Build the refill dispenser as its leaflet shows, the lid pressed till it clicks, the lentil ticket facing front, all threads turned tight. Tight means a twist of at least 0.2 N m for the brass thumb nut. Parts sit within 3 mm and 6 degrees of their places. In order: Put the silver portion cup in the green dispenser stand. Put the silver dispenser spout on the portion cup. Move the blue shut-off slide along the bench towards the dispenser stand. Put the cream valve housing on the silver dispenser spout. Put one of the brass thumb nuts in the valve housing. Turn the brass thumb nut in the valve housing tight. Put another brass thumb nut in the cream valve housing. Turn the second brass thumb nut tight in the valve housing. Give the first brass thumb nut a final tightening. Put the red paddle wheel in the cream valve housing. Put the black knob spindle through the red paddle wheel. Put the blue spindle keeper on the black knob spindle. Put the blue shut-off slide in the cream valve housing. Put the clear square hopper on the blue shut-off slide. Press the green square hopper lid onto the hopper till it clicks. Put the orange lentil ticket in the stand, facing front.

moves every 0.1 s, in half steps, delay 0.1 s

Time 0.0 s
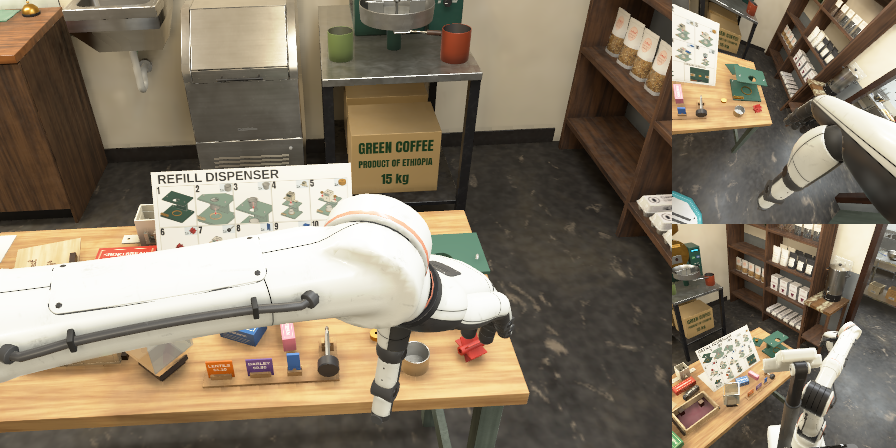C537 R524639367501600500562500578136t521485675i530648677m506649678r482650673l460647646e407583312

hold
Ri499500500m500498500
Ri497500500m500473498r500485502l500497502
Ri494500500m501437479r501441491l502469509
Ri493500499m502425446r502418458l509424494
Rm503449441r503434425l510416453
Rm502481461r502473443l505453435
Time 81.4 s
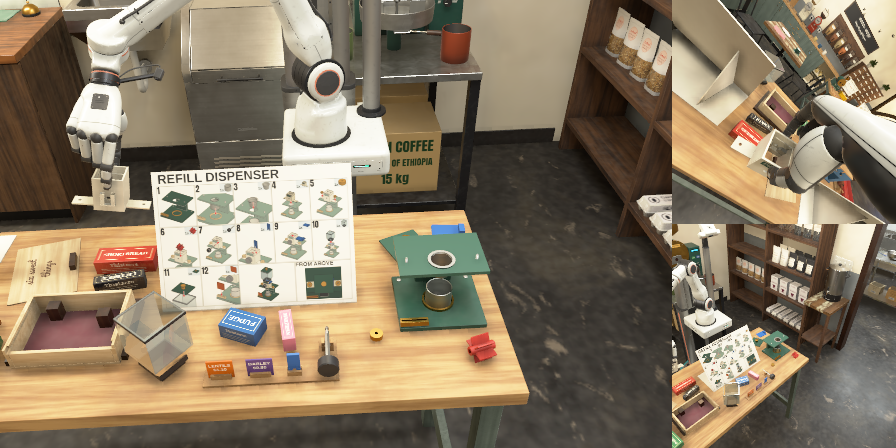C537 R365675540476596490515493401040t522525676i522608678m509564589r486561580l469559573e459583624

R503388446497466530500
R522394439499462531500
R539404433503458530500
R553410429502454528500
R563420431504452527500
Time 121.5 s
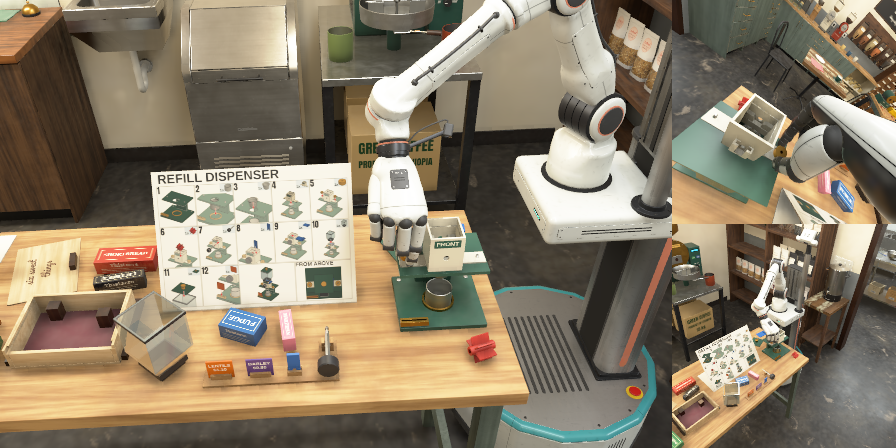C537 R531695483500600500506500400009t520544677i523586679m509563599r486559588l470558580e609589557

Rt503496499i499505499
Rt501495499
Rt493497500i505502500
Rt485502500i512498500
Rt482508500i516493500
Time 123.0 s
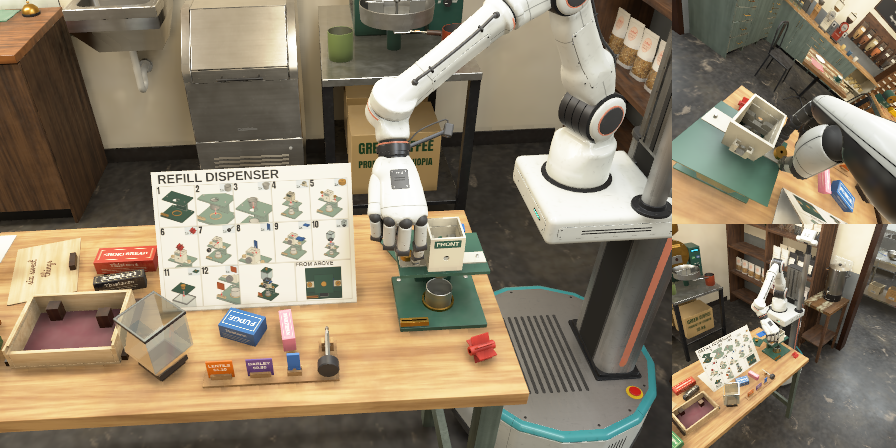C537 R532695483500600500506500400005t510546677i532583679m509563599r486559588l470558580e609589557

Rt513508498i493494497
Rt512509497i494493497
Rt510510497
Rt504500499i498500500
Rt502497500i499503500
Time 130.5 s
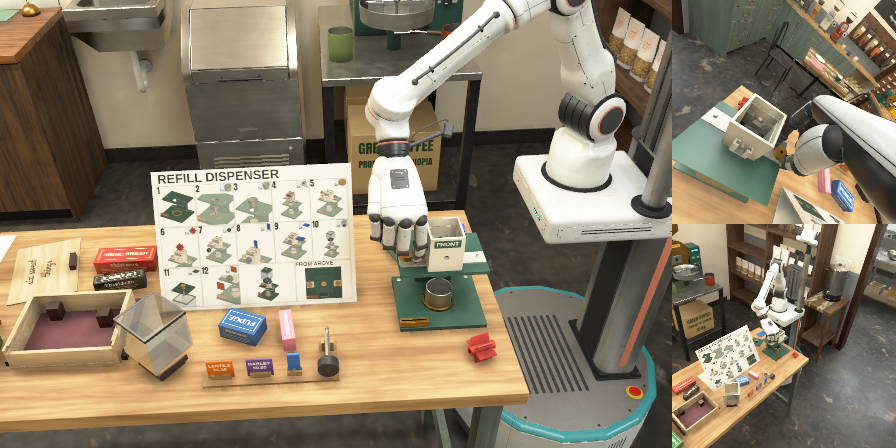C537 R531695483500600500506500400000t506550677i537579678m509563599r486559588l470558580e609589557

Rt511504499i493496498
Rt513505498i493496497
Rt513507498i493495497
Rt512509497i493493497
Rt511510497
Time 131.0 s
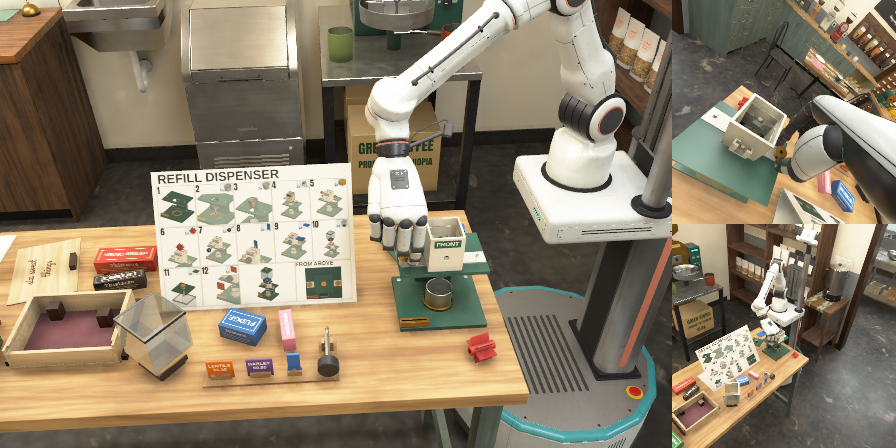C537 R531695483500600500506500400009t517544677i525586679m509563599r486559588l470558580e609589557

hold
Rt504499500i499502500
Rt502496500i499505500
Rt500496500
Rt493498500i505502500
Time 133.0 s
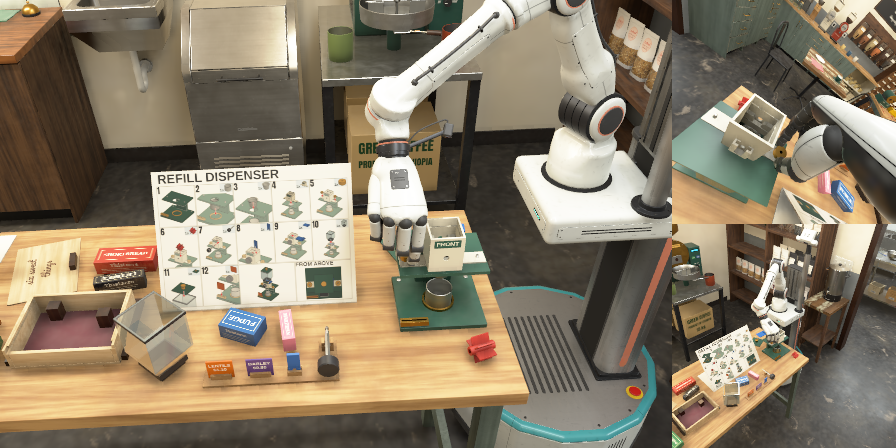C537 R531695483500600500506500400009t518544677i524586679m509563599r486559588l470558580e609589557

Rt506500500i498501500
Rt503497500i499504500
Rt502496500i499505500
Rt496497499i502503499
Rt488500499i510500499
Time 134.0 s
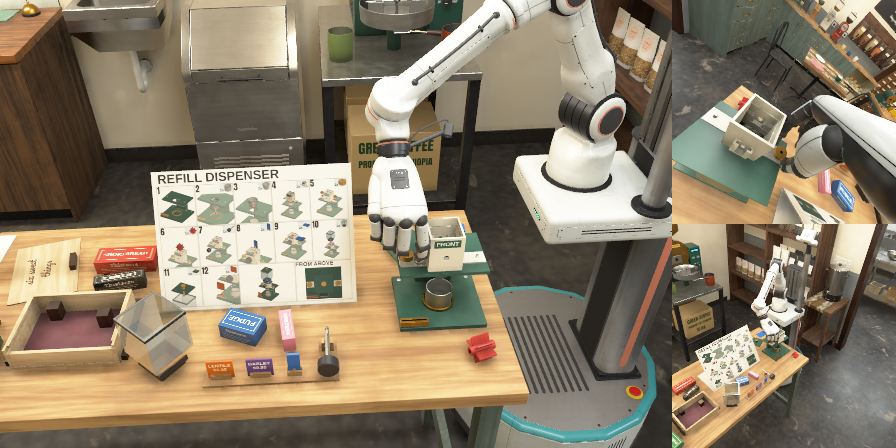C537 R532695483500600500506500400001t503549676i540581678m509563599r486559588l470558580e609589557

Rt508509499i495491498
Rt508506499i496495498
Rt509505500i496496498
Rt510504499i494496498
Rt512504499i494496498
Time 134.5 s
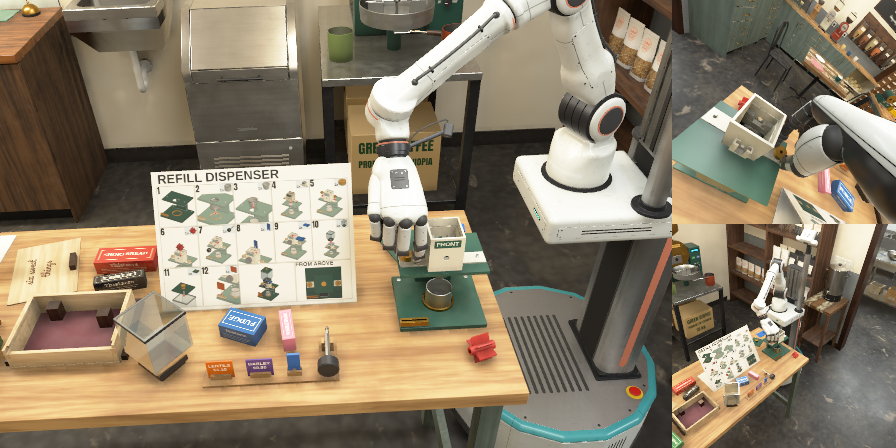C537 R531695483500600500506500400001t507549677i535580679m509563599r486559588l470558580e609589557

Rt513505498i493496497
Rt514507498i493495497
Rt513508497i493493497
Rt511510497i495492497
Ri498491498
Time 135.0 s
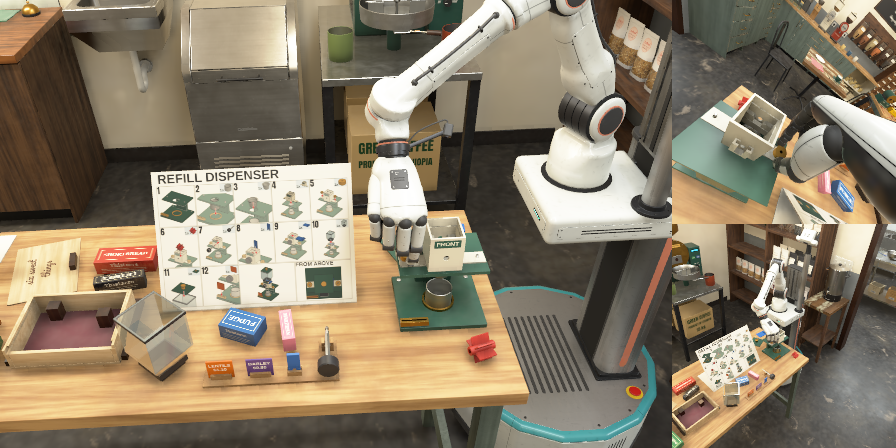C537 R531695483500600500506500400009t519544677i524586678m509563599r486559588l470558580e609589557

Rt503498500i499502500
Rt502495500i499505500
Rt499496500i500504500
Rt492499500i507502500
Rt484504500i514497500
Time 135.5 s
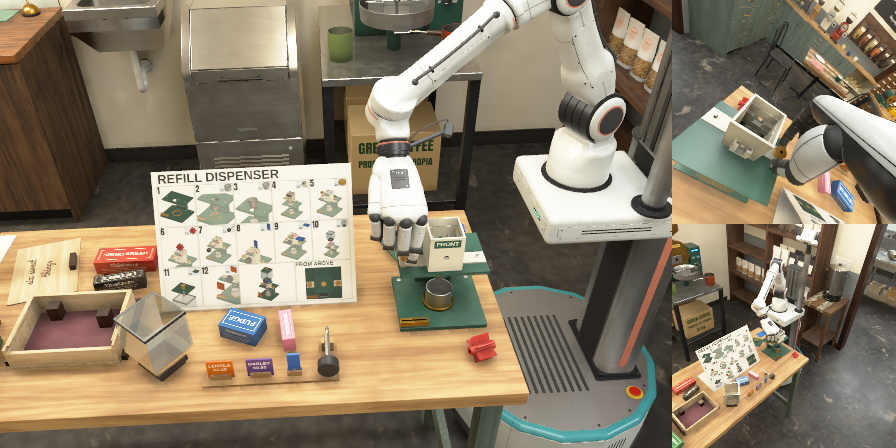C537 R532695483500600500506500400016t522540677i522590679m509563599r486559588l470558580e609589557

Rt482508500i516492500
Rt489509500i511491500
Rt498509499i503492499
Rt505510499i496491498
Rt508510499i494491498
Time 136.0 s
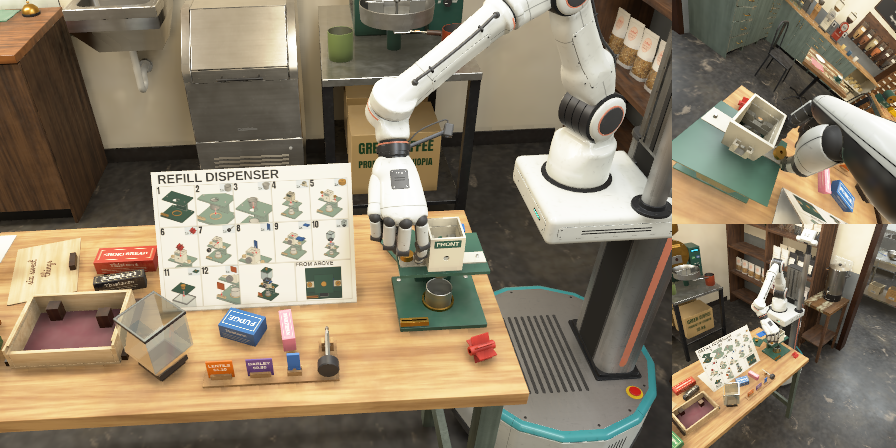C537 R531695483500600500506500400000t504550677i540579678m509563599r486559588l470558580e609589557

Rt508506500i496495499
Rt509505499i497496498
Rt510505499i496496498
Rt511505499i494497498
Rt512505498i493497497
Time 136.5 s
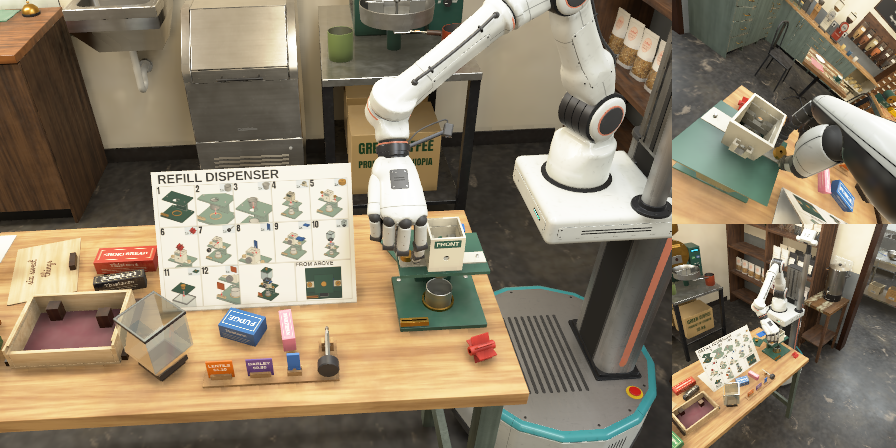C537 R531695483500600500506500400002t509548677i534581679m509563599r486559588l470558580e609589557

Rt513506497i493496497
Rt512507497i493494497
Rt511508498i494493498
Rt510510498
Rt505499500i498501500
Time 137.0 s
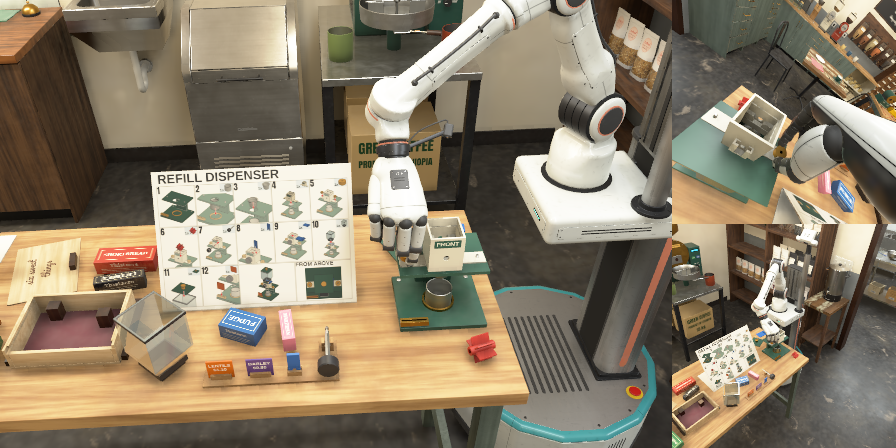C537 R531695483500600500506500400009t521544677i522586679m509563599r486559588l470558580e609589557

Rt502496500i499504500
Rt501495500
Rt495497500i504503500
Rt487501500i512499500
Rt482507500i516494500
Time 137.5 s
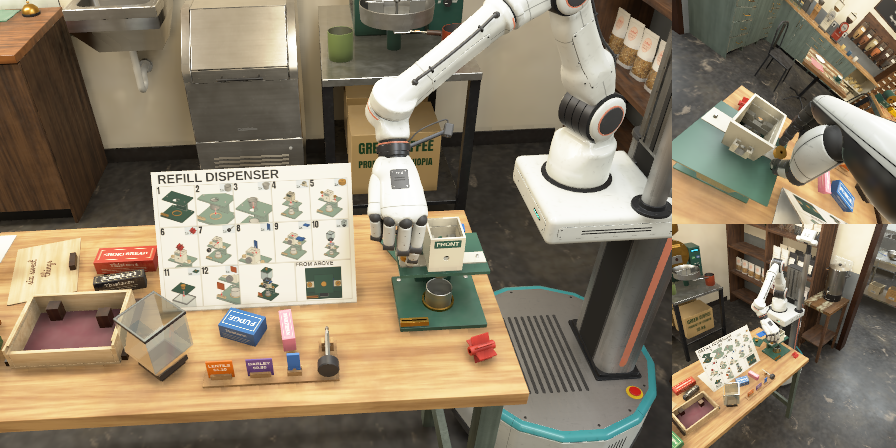C537 R531695483500600500506500400015t516540677i528590679m509563599r486559588l470558580e609589557

Rt485509500i514491500
Rt494509499i506492499
Rt502509499i498491498
Rt507510499i494490498
Rt509507500i495494499
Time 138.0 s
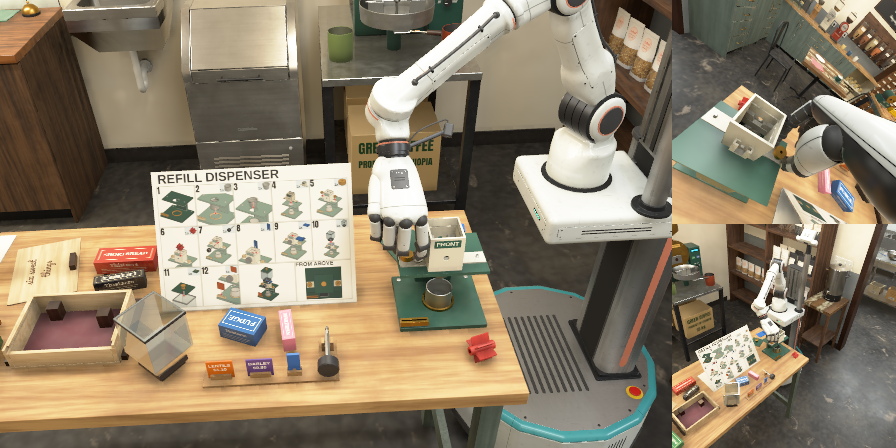C537 R531695483500600500506500400000t504551676i538578678m509563599r486559588l470558580e609589557

Rt509506500
Rt509505499i496496498
Rt511505499i495496498
Rt512505498i493496497
Rt513506498i492496497
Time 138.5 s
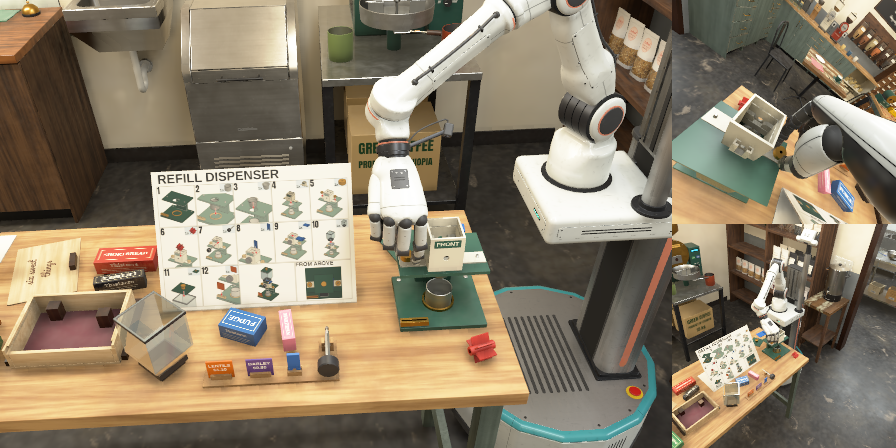C537 R531695483500600500506500400003t508548677i534581679m509563599r486559588l470558580e609589557

Rt513507497i492494497
Rt512509497i494493497
Rt510510497
Rt505510498i499491498
Rt503505499i500496499
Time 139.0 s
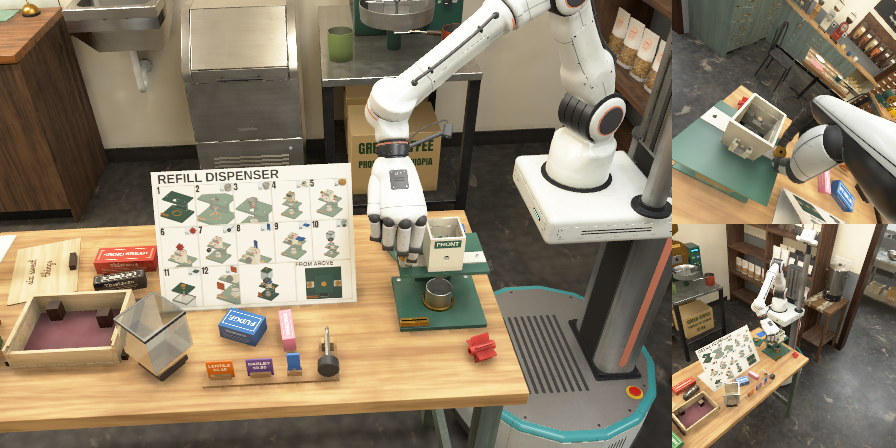C537 R531695483500600500506500400009t521544677i522586678m509563599r486559588l470558580e609590557

Rt502498500i499502500
Rt502495500i499505500
hold
Rt500498500
Rt499500500i501501500
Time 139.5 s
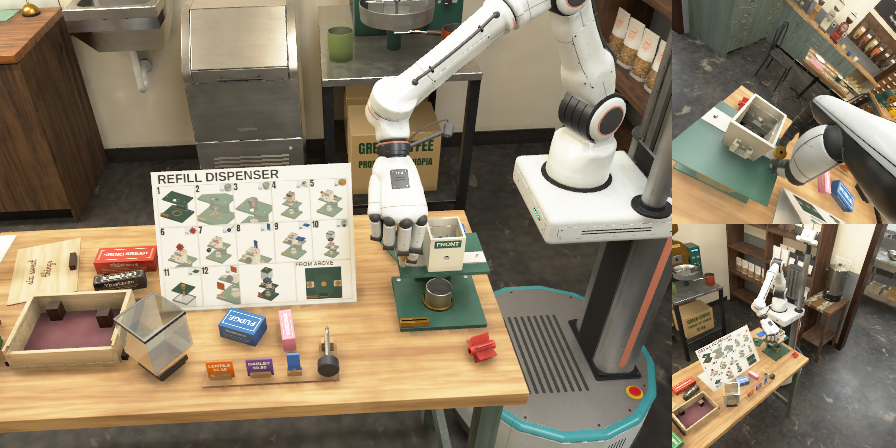C537 R532695483500600500506500400016t522540677i522591678m509563599r486559588l470558580e609589557

hold
Rt501500500i499500500
Rt500501500i499501500m500500503r500500503l500498503
Rt499501500i499502500m499500503r499500503l501498504
Rm499500503r499500503l500498504
R502500504m500500503r500499502
R502502504499500503500r500499502l500500501
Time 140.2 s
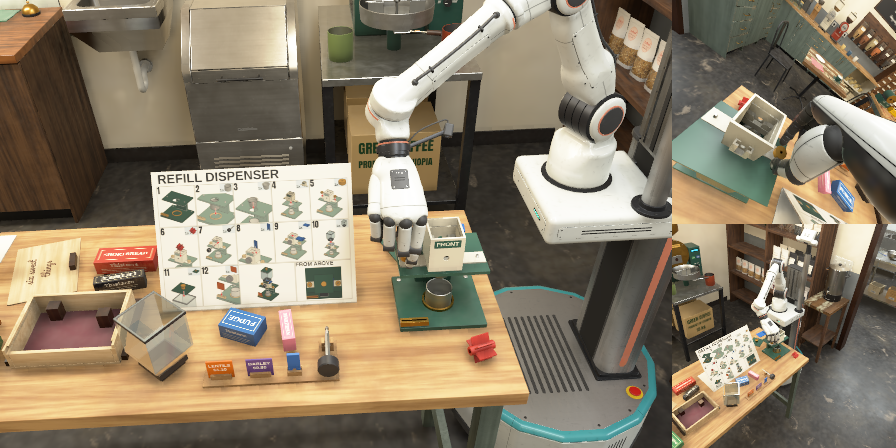C537 R531695483500600500506500400016t522540677i521593679m509563603r486558593l469555584e609589557

Rm500499502
hold
R503498501
hold
Rt500502500i500497500
Rt500506500i501493500
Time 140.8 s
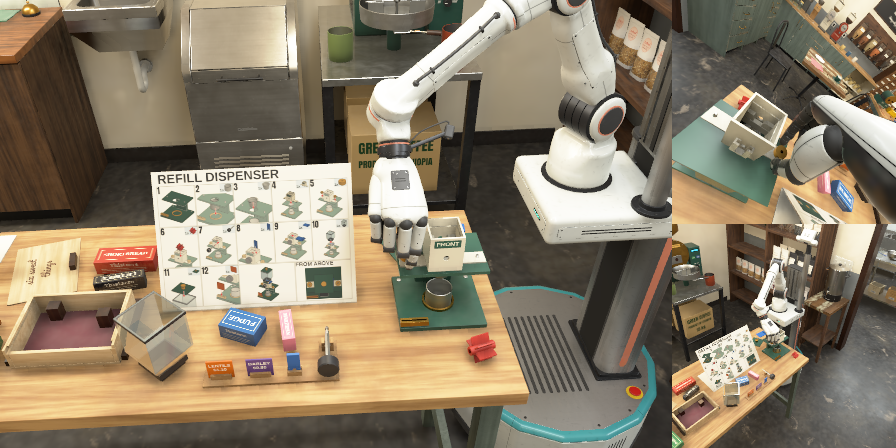C537 R531696483499600500506500400016t522540677i521593679m509562605r486557594l469556585e610589557

Ri501493500
Rt499500500i501493500
Rt500503499i500497499
Rt500507498i500494498m500500498r500500498l501500498
Rt501511497i501491497m500500495r500500496l501501496
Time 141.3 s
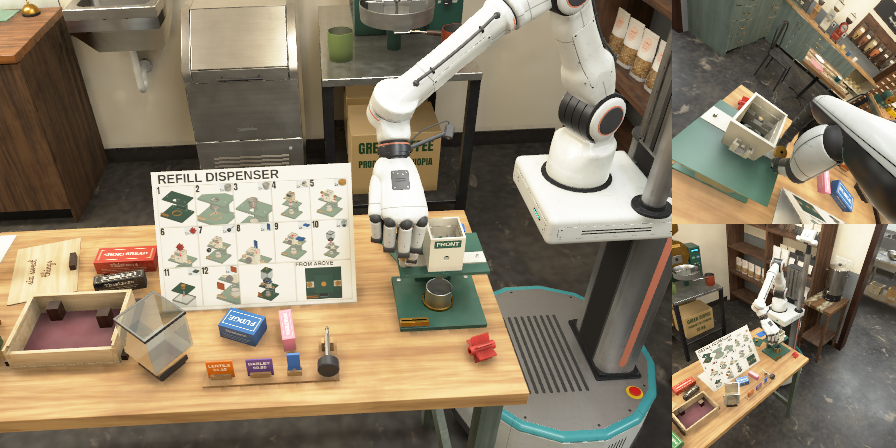C537 R531696483499600500506500400010t521543677i522586679m509562605r486557593l470556584e610589557

Rr500500496
Rm500500495r500500496l501501496
Rm500500496r500500496l501501497
Rm500500496r500501496l501501497
Rm500500496r500501496l500501497
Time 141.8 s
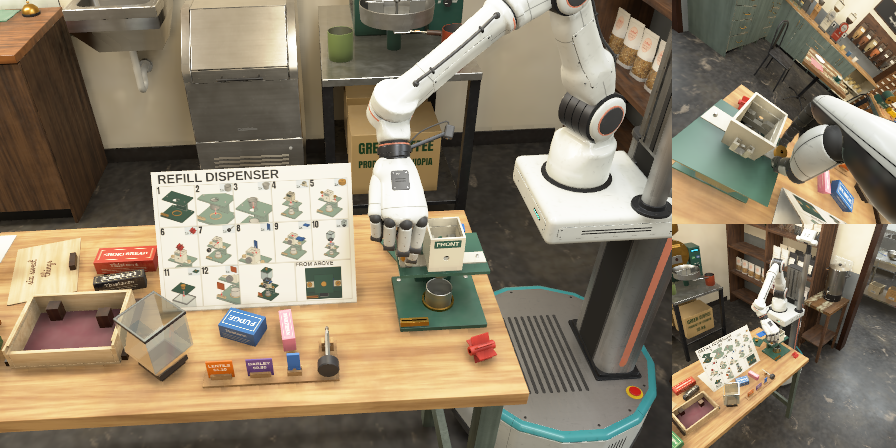C537 R531696483499600500506500400009t521544677i522586679m509562597r486558586l470557578e610589557

Rm500500496r500501496l500501497
Rm500500496r500501496l500501497
Rm500500496r500501496l500501497
hold
Ri501491497m500501497r499502498
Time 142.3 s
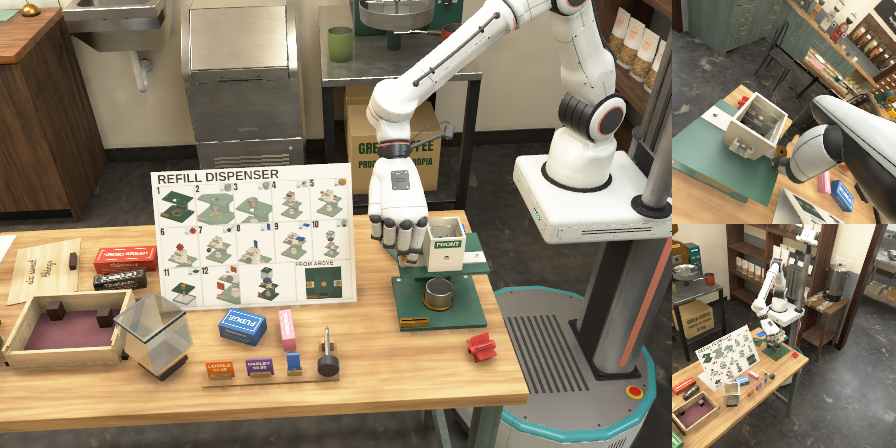C537 R531696483499600500506500400009t521544677i522586679m509563591r486559581l469559573e610589557

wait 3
Rt501506498i501494498m500500501r500500501l500500501
Rt500497500i500503500m500500503r500499502l500499502
Rt499495500i501505500m500499504r500499503l501499503
Rt494497500i506503500m500499504r500499503l501499503
Rt487502500i512499500m500500503r500500503
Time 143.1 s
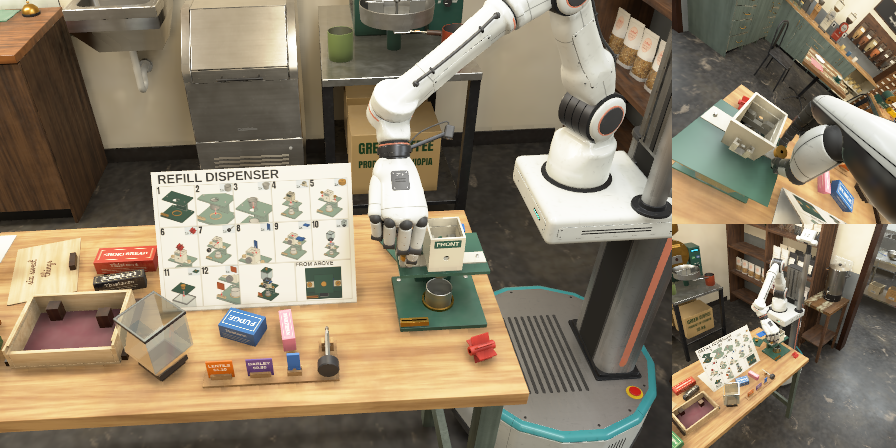C537 R531696483499600500506500400015t521540676i523589678m509563593r486559583l469558575e610589557

Rt484507500i515493500m500500503l501500502
Rt487509500i512492500r500500502
Rt495509500i504492500m500500502l501500502
Rt503509500i497491499r500499502
Rt508509499i494490497m500500501
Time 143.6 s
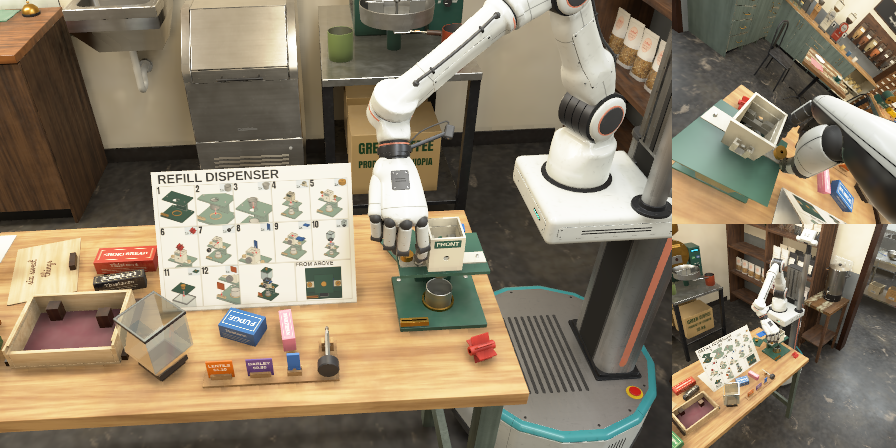C537 R531696483499600500506500400000t503550677i540580678m509563597r486559586l470558578e610589557

Rt509506500i495494498m500500501
Rl500500501
Rt509504499i496496498
Rt510504499i495496498m500500501r500500501
Rt511504498i494496497
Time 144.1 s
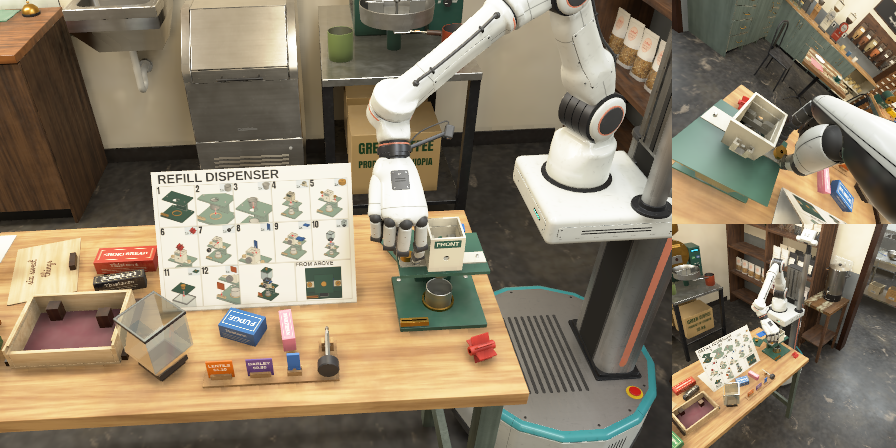C537 R531696483499600500506500400000t506550677i536579678m509563598r486558587l469558580e610589557

Rt512505498i493495497
Rt512506498i493494498
Rt512508498i495493498
Rt510509498i496492498
Rt505500500i497501500
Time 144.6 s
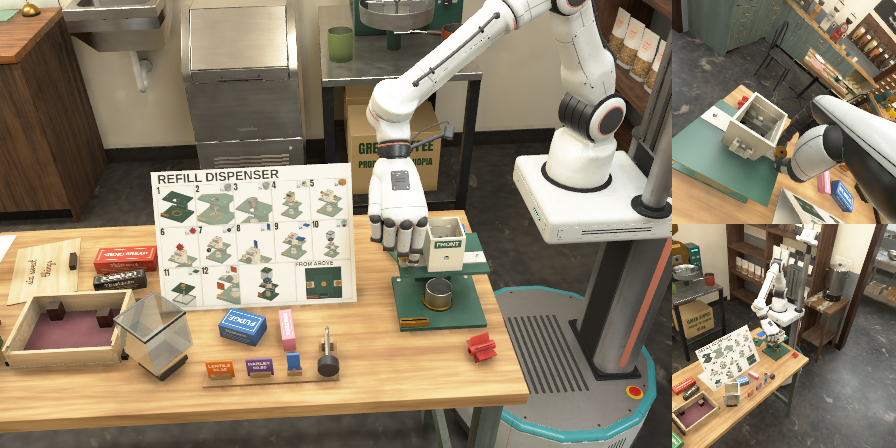C537 R531696483499600500506500400009t518544677i524585679m509563599r486558588l469558580e610589557

Rt503497499i499503499
Rt502496499i500504499
Rt497497500i503503500
Rt490500500i509500500
Rt484505500i514495500
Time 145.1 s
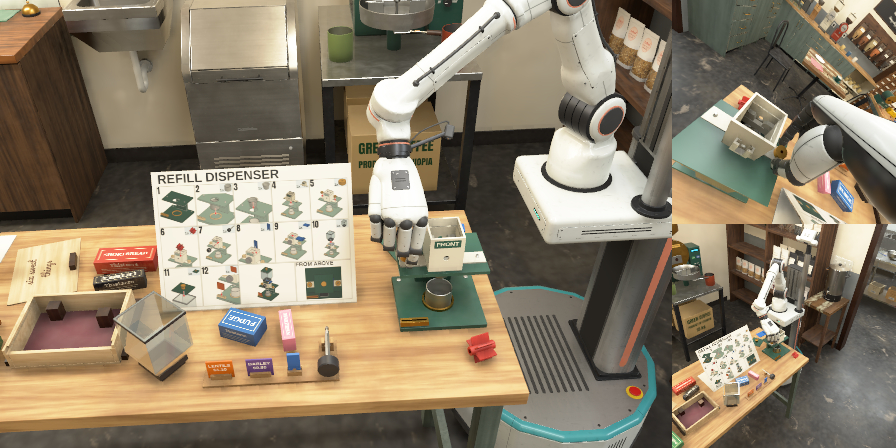C537 R531696483499600500506500400015t521540676i523590678m509563599r486558588l469558580e610589557

Rt485509500i514492500
Rt492509500i508492500
Rt501509500i500492499
Rt507509499i495490498
Rt508509499i495491498
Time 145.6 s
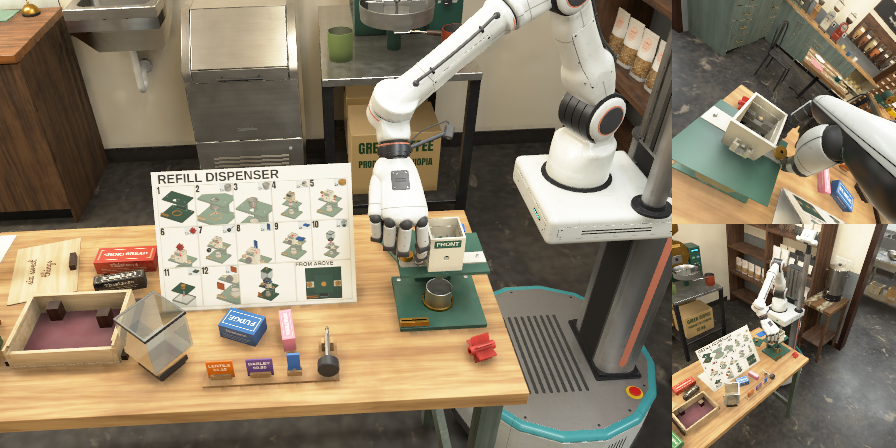C537 R531696483499600500506500400000t504551677i539579678m509563599r486558588l469558580e610589557

Rt508505499i496494498
Rt509505500i496495498
Rt510504499i495496497
Rt511504499i494496497
Rt512505498i493496497
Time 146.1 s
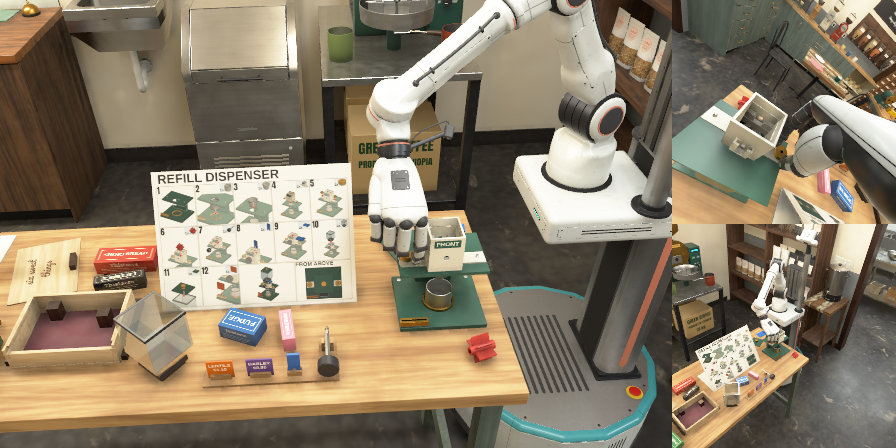C537 R531696483499600500506500400002t507549677i534581678m509563599r486558588l469558580e610589557

Rt513506498i493494497
Rt513508498i494493498
Rt511509498i495492498
Rt508510497
Rt503498499i498501499
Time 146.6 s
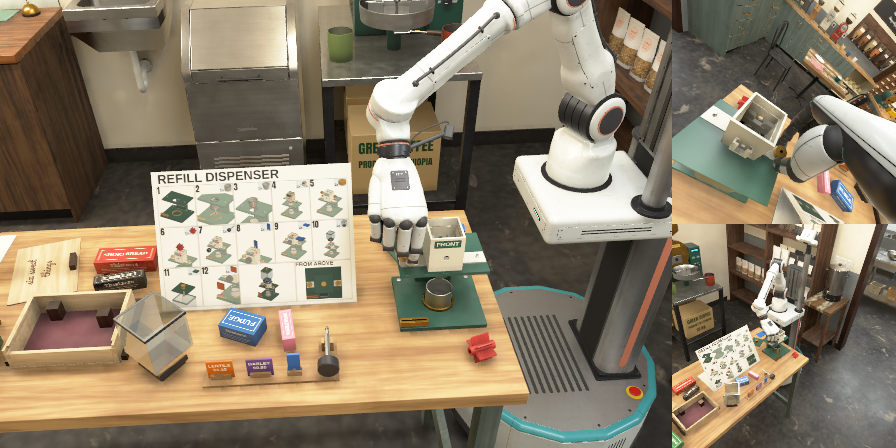C537 R531696483499600500506500400009t520544677i523586679m509563599r486558588l469558580e610589557

Rt501495499i499504499
Rt499496500i501504500
Rt493499500i507502500
Rt486504500i513497500
Rt484508500i515493500
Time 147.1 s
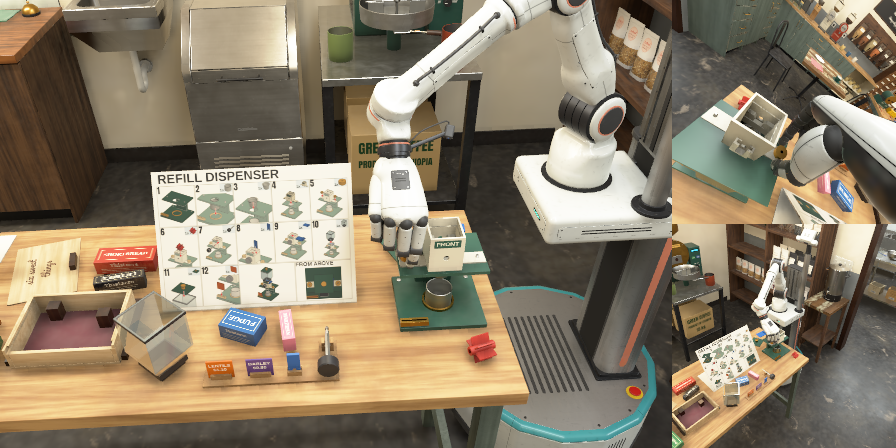C537 R531696483499600500506500400015t516540676i527590678m509563599r486558588l469558580e610589557

Rt489509500i510492500
Rt498508500i503492499
Rt505509499i497491498
Rt508509499i495490498
Rt509506500i496494499
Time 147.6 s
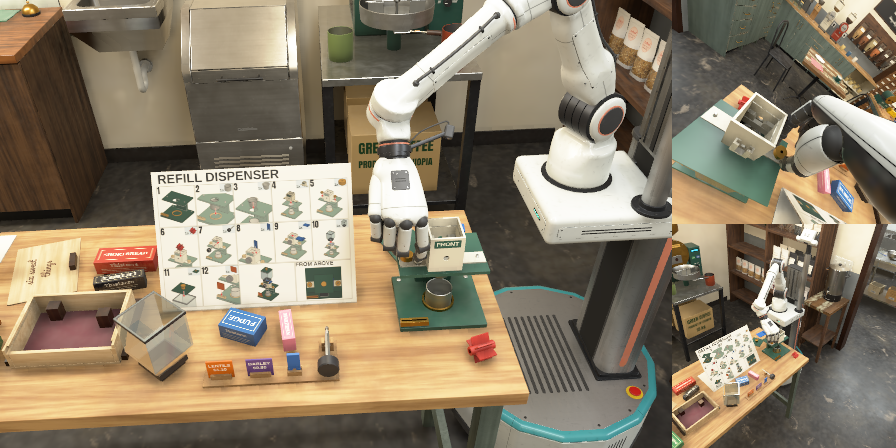C537 R531696483499600500506500400000t504551676i538577677m509563599r486558588l469558580e610589557

Ri496496499
Rt509505499i495496498
Rt510505499i495496498
Rt511505498i494496497
Rt512506498i493496497
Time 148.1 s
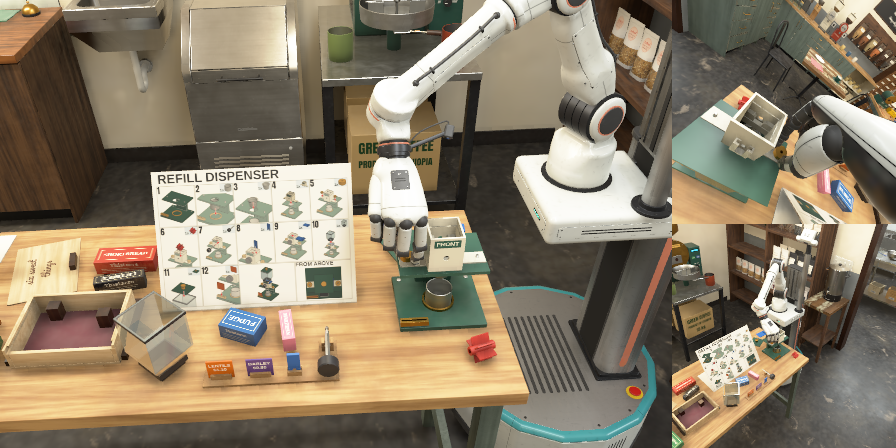C537 R531696483499600500506500400002t508548677i534580679m509563599r486558588l469558580e610589557

Rt512507498i493495497
Rt511508498i494493498
Rt509509498
Rt504499500i497501500
Rt502496499i499504499
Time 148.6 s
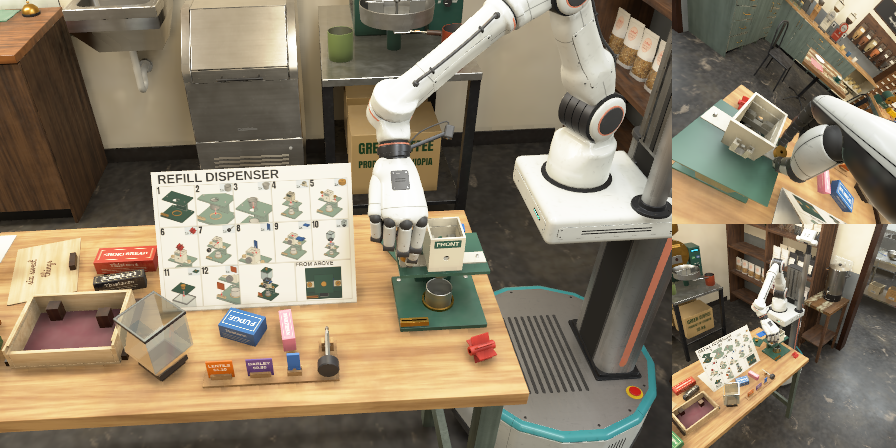C537 R531696483499600500506500400009t519544677i523586679m509563599r486558588l469558580e610589557

Rt501496499i500504499
Rt496497500i504503500
Rt489501500i511499500
Rt484506500i515494500
Rt486509500i513492500
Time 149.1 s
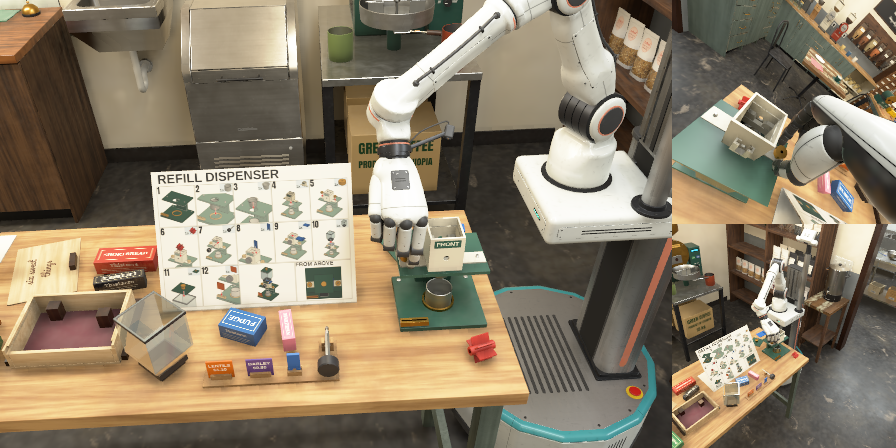C537 R531696483499600500506500400014t512541677i531589678m509563599r486558588l469558580e610589557

Rt494509500i506492500
Rt503509500i499492499
Rt508510499i495490498
Rt509506499i495493498
hold
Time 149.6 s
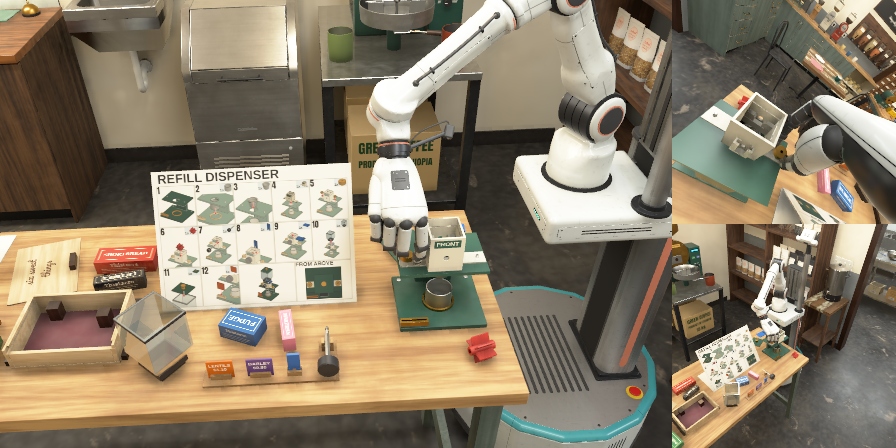C537 R531696483499600500506500400000t505551677i538578678m509563599r486558588l469558580e610589557

Rt509505500i496495498
Rt510505499i495496498
Rt511505499i493496498
Rt513505498i493496497
Rt513506498i493495497
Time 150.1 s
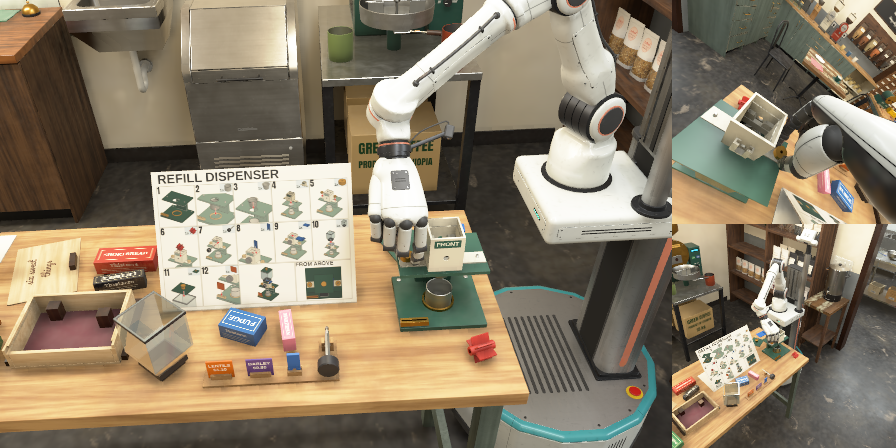C537 R531696483499600500506500400005t509547677i532582679m509563599r486558588l469558580e610589557

R502498504t513508498i494493497
Ri495492497
Rt505500500i497500500
Rt502498499i499502500
Rt501496499i500504499
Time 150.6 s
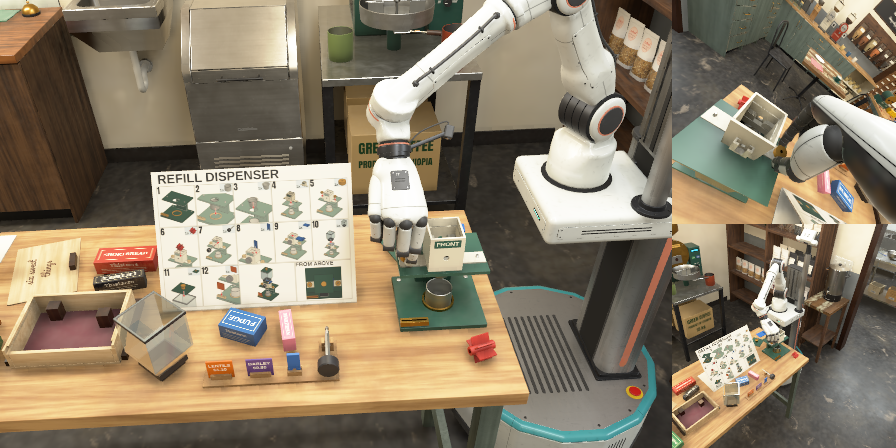C537 R531696483499600500506500400011t520543677i522587679m509563599r486558588l469558580e610589558

Rt498497499i502503499
Rt492499500i508500500
Rt486504500i514496500
Rt485508500i515492500
Rt490509500i509492500
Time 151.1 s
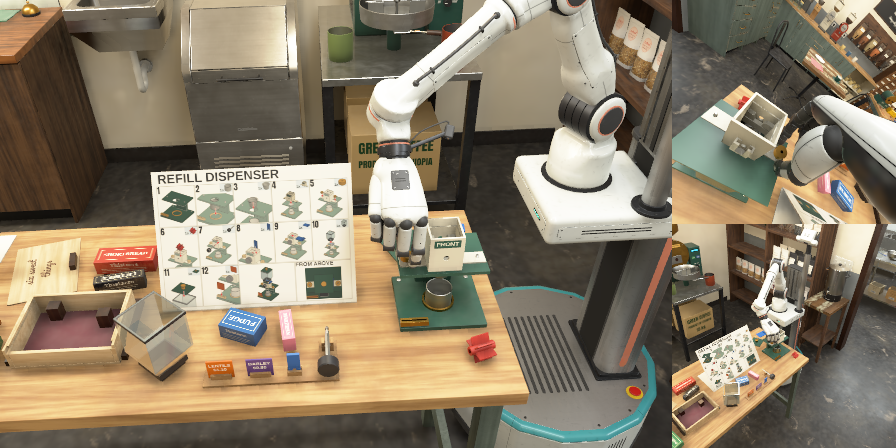C537 R531696483499600500506500400012t509542676i535587678m509563599r486558588l469558580e610589557

Rt499509500i501492500
Rt505510499i495491498
Rt508510499i494490497
Rt508506500i496494499
Rt509505500i496495499
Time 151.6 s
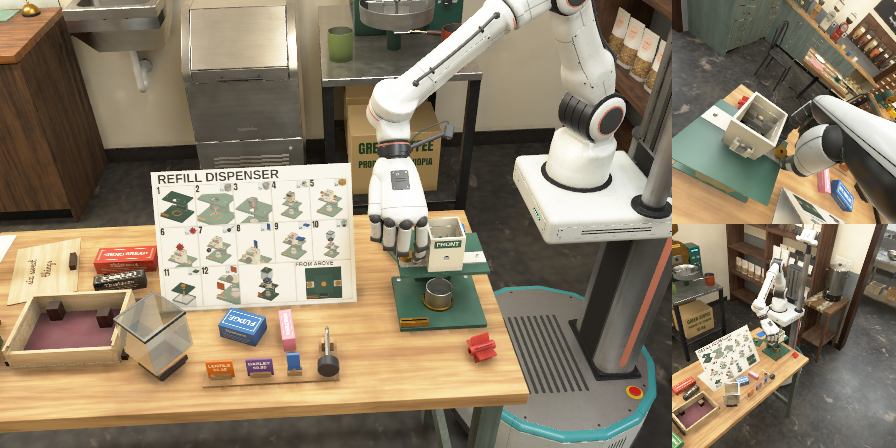C537 R531696483499600500506500400000t504551677i537578678m509563599r486558588l469558580e610589558

Rt510505499i496496498
Rt511505498i495496497
Rt512505498i494496497
Rt512506498i493495497
Rt511507498i493494497
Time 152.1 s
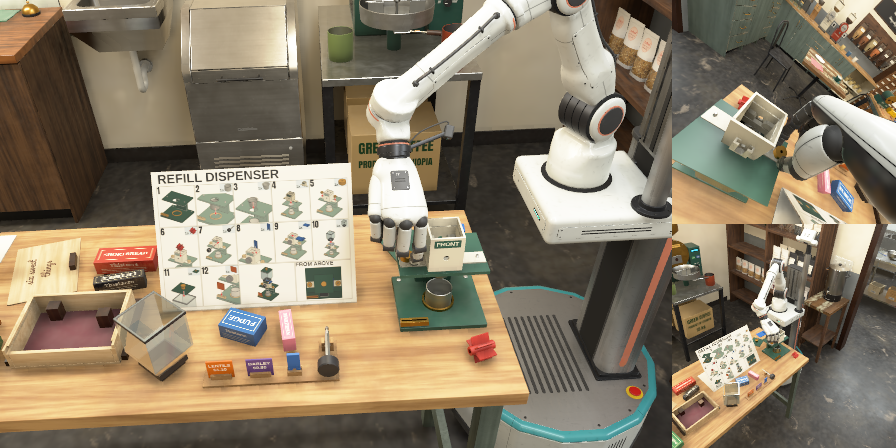C537 R531696483499600500506500400006t512546677i531583678m509563599r486558588l469558580e610589557

Rt510508498i494493498
Rt509509498
Rt504498500i498501500
Rt502495500i500504500
Rt500495499
